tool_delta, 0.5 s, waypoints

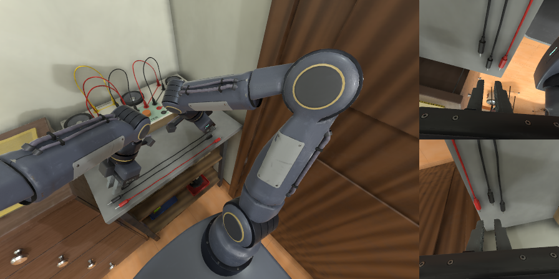R 0 459 441, 38 86 35, -57 -8 82, 17. L -279 464 202, -43 84 -32, 74 13 -66, 17. Base. Camera 547, 0 77 63, 100 0 0

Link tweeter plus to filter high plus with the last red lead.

R509475552502481486500 L517524540497484522500 B500500500
